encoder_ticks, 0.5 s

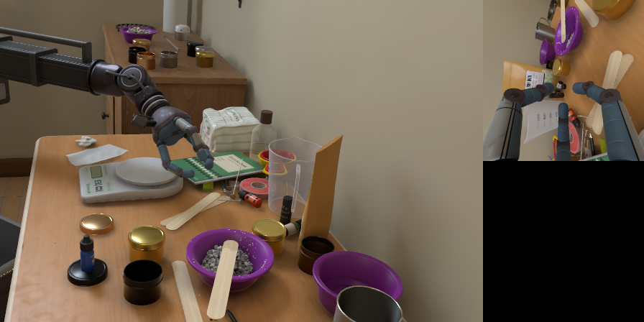R joints -8 119 119 -42 -36 -120, 933 32 791, 86 -27 -43, -34 32 -88, 35, tips 0 -26 146, 22 12 146, -22 13 147. Torso joints 417. Camera 1404 -757 1203, -40 83 -40, 88 47 10
1953,119,119,1568,1643,683,35,0,-26,146,22,12,146,-22,13,147,417

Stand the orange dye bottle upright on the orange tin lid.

1887,156,156,1669,1503,512,35,0,-25,146,22,13,147,-22,13,147,417
